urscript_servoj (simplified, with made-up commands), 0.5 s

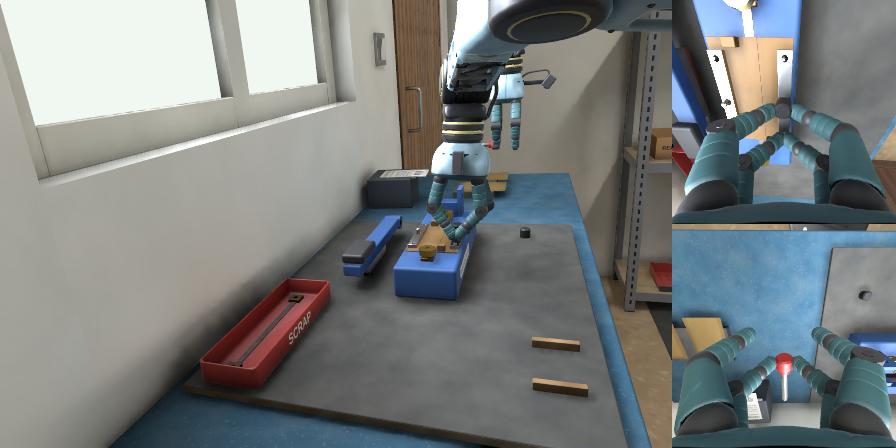R joints 123 36 -128 101 -66 70 128, 481 -162 165, 0 0 -100, -24 97 0, 57, tips 19 -37 131, 19 37 131, -19 16 131, -19 -16 131. L joints 102 44 -114 109 -92 77 -102, 457 187 87, 4 10 -99, -97 -23 -7, 10, tips 18 12 129, 19 -14 130, -19 -5 130, -19 5 130. Torso joints 684. Base. Camera 195 865 336, 56 -77 -30, -82 -56 -10
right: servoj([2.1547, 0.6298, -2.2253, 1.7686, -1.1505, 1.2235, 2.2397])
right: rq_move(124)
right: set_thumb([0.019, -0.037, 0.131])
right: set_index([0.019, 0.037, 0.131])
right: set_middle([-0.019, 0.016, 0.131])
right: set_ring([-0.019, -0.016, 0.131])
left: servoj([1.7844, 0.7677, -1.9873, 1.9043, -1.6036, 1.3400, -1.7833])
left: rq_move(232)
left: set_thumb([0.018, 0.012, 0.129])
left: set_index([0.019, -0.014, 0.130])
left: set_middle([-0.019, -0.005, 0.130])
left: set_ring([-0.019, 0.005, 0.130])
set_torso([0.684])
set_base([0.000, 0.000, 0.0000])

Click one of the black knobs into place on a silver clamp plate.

right: servoj([2.1495, 0.6224, -2.2227, 1.7539, -1.1457, 1.2277, 2.2326])
right: rq_move(123)
right: set_middle([-0.019, -0.001, 0.124])
right: set_ring([-0.019, 0.001, 0.124])
left: servoj([1.7584, 0.7556, -2.0019, 1.8819, -1.6192, 1.3220, -1.7888])
left: rq_move(255)
left: set_thumb([0.018, -0.019, 0.109])
left: set_index([0.019, 0.033, 0.090])
left: set_middle([-0.019, 0.038, 0.086])
left: set_ring([-0.019, -0.038, 0.086])
set_torso([0.683])
set_base([0.000, 0.000, 0.0002])
